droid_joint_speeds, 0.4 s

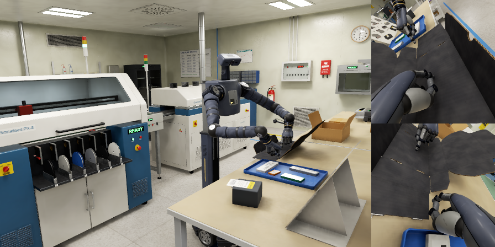R joints 32 36 -22 75 73 -78 -60, 566 -278 872, 0 0 -100, 40 92 0, 0, tips 32 78 94, 29 109 121, 5 40 64, -10 37 58, -22 37 54. L joints 51 37 -70 92 78 -53 -32, 504 82 862, -1 1 -100, -24 97 2, 0, tips 33 -78 94, 29 -109 122, 5 -40 64, -10 -37 59, -22 -37 55. Torso joints 762. Base. Camera 1244 -1837 1428, -65 73 -19, 75 66 -3

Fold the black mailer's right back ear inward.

[0.09, -0.06, -0.04, -0.11, -0.03, 0.00, -0.01, 1.00, 0.000, 0.000, 0.000, 0.000, 0.003, 0.000, 0.000, 0.000, 0.000, 0.000, 0.000, 0.000, 0.000, 0.000, 0.000, 0.00, 0.00, 0.00, -0.01, 0.00, 0.00, -0.01, 1.00, 0.000, 0.000, 0.000, -0.003, -0.003, -0.002, 0.000, 0.000, 0.000, 0.000, 0.000, 0.000, 0.000, 0.000, 0.000, 0.000, 0.000, 0.000, 0.000]
